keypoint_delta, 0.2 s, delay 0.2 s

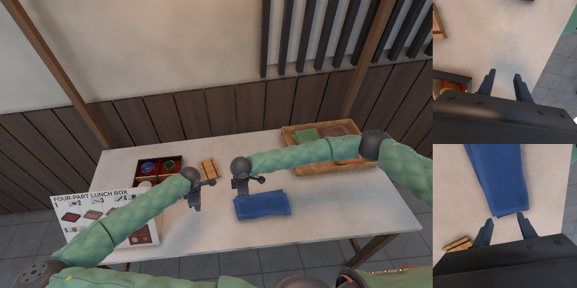R 19 963 547, 0 100 0, 6 0 -100, 51. L -179 937 495, 0 100 0, 6 0 -100, 39. Base. Camera 1878, -8 74 67, 99 10 0

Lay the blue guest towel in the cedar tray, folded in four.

R495523495500499501500500501 L500500500 B500500500
